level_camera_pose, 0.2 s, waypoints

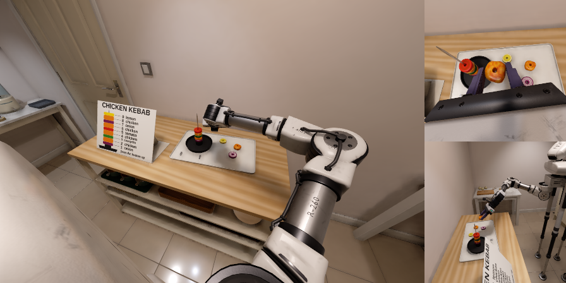R 19 403 641, 6 67 74, 100 0 -8, 44. Base. Camera 608, 0 63 78, 100 0 0
R505601410506567574600500492044 B500500500

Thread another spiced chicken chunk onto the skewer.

R488587416507567574600500491041
